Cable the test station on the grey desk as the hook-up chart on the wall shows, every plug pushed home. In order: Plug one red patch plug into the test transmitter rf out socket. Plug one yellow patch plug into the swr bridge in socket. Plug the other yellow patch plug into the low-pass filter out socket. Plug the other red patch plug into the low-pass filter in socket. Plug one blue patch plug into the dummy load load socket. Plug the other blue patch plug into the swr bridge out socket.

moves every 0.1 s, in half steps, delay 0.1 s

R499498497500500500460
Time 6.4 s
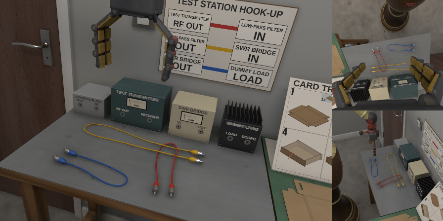C527 R490543374500600500407500536132e435413309

R504508497500508500460
R511524497500522500460
R520538497500542500500
R524548497500560500460
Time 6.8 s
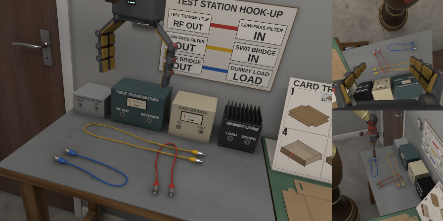C527 R491547373500600499411500546127e437414310

R525550495501572498460
R523552494501576498460
R523550494503576499460
R523550494503574499460
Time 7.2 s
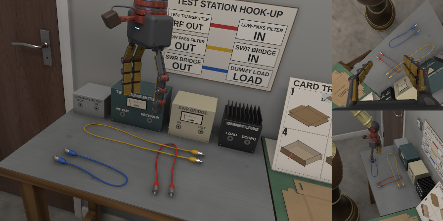C527 R497558373500600499447500585092e444418316

R525552495501574498460
R525552495500576500460
R525552495500576500461
R524550497501574498500
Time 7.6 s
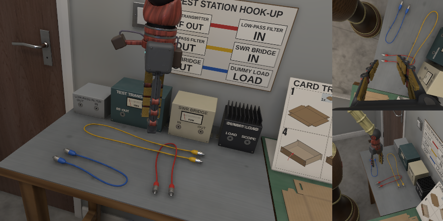C527 R503570373499600500500500600056e452423321

R523552494501574498500
R523550494501576498500
R522550496500576500500
R522552496500576500500
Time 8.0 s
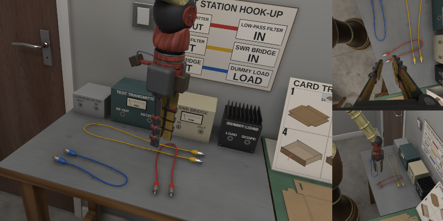C527 R508581372500600500552500585030e459430326

R524552497501576498500
R522550496499576497500
R522550496499576497500
R522550496501576498500
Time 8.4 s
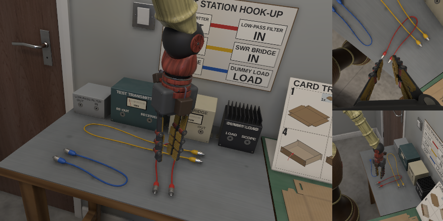C527 R514593372500600499589501545030e467438331

R522548496501570498500
R520542497501562498500
R513530498501546498500
R505514498501524498500
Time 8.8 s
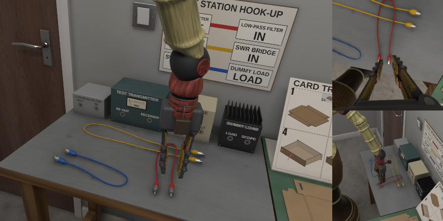C527 R519603372500600500600500498030e474446334

R499502497501508498500
hold
R498496499
hold
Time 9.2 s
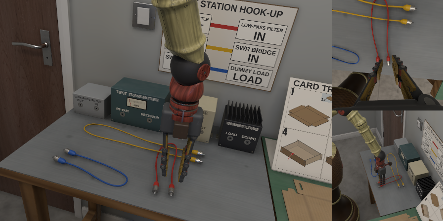C527 R519605371500600500600500491030e475448335

hold
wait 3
R496494498
R495492497
hold
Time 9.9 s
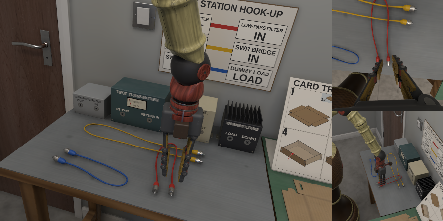C527 R519604371500600500600500491030e475447335

hold
hold
R499514502497500501495
R500532504
R501544503497500501500
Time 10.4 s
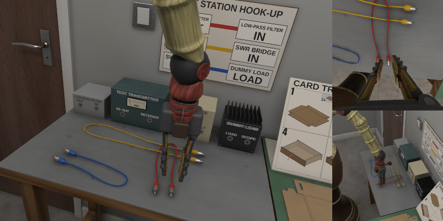C527 R519605371500600500600500491030e475448335

R500540500498500499500
R496530498498500499500
R496518498
R498508499
